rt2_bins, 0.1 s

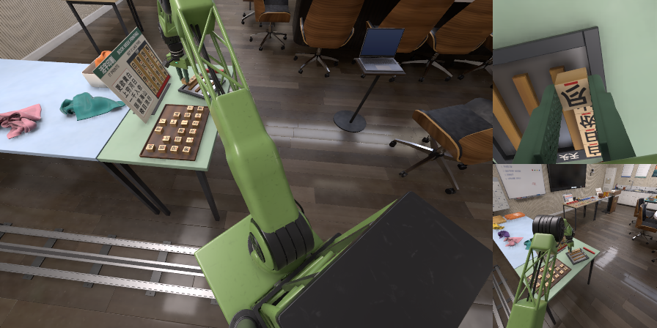R 1006 -132 57, 0 0 -100, 85 53 0, 27. Base. Camera -1 153 669, 47 -33 -82, -57 -82 0

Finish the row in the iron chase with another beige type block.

0 129 128 128 128 128 127 204 128 128 128
